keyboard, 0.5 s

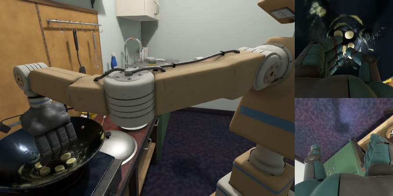R 387 471 1239, 0 100 0, -86 0 -52, 156, tips 0 -96 181, 43 93 184, 14 93 184, -14 93 184, -43 93 184. L -327 381 457, 1 100 1, -82 0 57, 9, tips 0 20 179, 43 -14 183, 14 -14 183, -14 -14 183, -43 -14 183. Camera 1317, 0 37 93, 100 0 0

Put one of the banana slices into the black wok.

L> a2 f11 s7 q3 z17 thumb 0 13 3 index 0 -14 1 middle 0 -14 1 ring 0 -14 1 little 0 -14 1
